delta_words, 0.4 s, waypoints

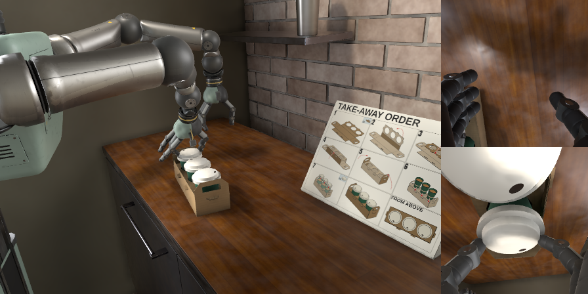R -149 437 1136, -14 90 41, -95 0 -32, 65, tips 0 -46 145, 23 96 135, 0 37 146, -23 91 138. L -43 401 1305, 0 100 0, 97 0 25, 89, tips 0 54 145, 23 -54 147, 0 -53 147, -23 -52 147. Base. Camera 1452, -3 36 93, 100 8 0

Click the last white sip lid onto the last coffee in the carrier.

R right 0 tipaway 0 open 5t500496500i500500500m500504499r500500500 L right 0 open 1t500500500i500500500m500500500r500500500 B500500500
